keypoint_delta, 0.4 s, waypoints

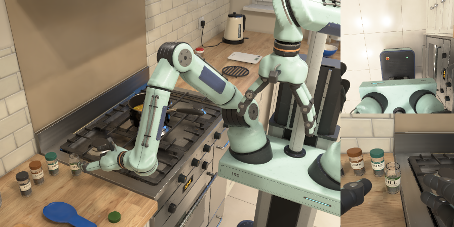R -293 799 1084, -74 38 55, 61 2 80, 79, tips 0 -52 177, 15 50 178, -15 50 178. L 273 458 799, 0 100 0, -87 0 49, 152, tips 0 92 177, 15 -91 178, -15 -91 178. Camera 911, 0 49 87, 100 0 0

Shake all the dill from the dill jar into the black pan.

R473542516493494487490488501t500500500i500501500m500501500 L500500500
